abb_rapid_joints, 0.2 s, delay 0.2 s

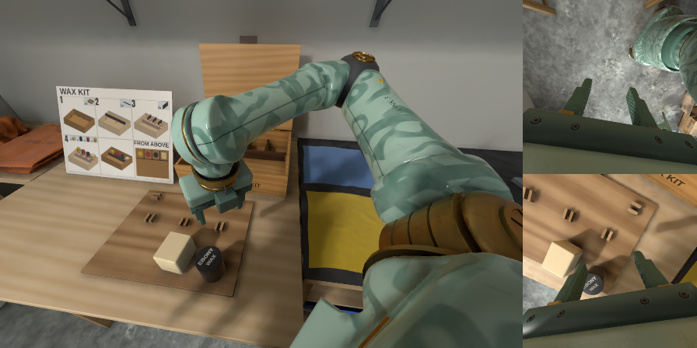R joints 124 48 -98 136 124 -107 136, 425 -181 130, 23 -6 -97, -26 -97 0, 72. L joints 156 58 -111 128 162 -114 34, 378 240 238, -1 0 -100, -94 -34 1, 54. Torso joints 199. Base. Head -46 40. Camera 190 -61 441, 53 -55 -64, -72 -70 0
T_ROB_R: MoveAbsJ [124.5,47.8,-98.0,136.0,124.3,-107.1,136.4], vmax, fine, tool0;
T_ROB_R: g_MoveTo 71.9;
T_ROB_L: MoveAbsJ [155.5,57.8,-110.8,128.0,162.1,-114.2,34.0], vmax, fine, tool0;
T_ROB_L: g_MoveTo 54.4;
Set_torso [199.0];
Set_base [0.0,0.0,0.0];
Set_head [-45.9,40.0];

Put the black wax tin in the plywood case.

T_ROB_R: MoveAbsJ [125.2,39.1,-99.3,138.9,123.1,-104.4,146.5], vmax, fine, tool0;
Set_base [0.0,-0.1,0.0];
Set_head [-46.0,40.2];
